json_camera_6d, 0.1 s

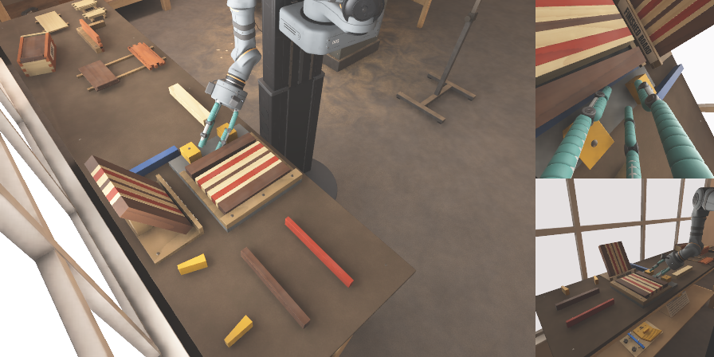R -189 -109 1133, -42 89 17, -41 -2 -91, 54. Base. Camera 863, 0 -62 -78
{"arm": {"position": [-0.189, -0.109, 1.133], "rotation": [0.809, 0.452, -0.376, -0.412, -0.019, -0.911], "gripper": 0.054}, "base": [0.000, 0.000, 0.000]}

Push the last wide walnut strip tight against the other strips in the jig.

{"arm": {"position": [-0.180, -0.102, 1.126], "rotation": [0.808, 0.454, -0.376, -0.413, -0.018, -0.910], "gripper": 0.054}, "base": [0.000, 0.000, 0.000]}
